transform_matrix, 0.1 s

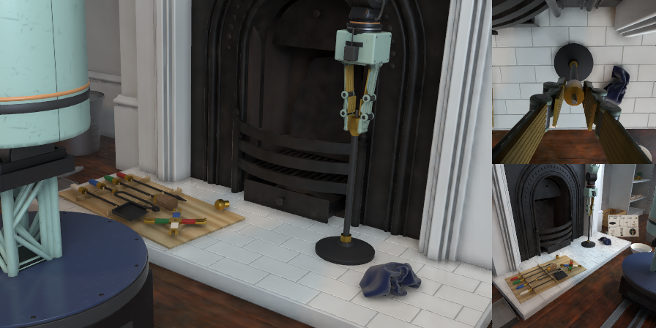R 836 -306 432, 0 0 -100, -16 -99 0, 29. Base. Camera -619 -953 794, 79 54 -30, 58 -82 3
matrix: 0.988 -0.155 0.000 0.836 -0.155 -0.988 -0.003 -0.306 0.001 0.003 -1.000 0.432; gripper: 0.029
base: 0.000 0.000 0.000

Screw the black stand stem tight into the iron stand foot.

matrix: 0.988 -0.156 0.000 0.836 -0.156 -0.988 -0.004 -0.306 0.001 0.003 -1.000 0.433; gripper: 0.042
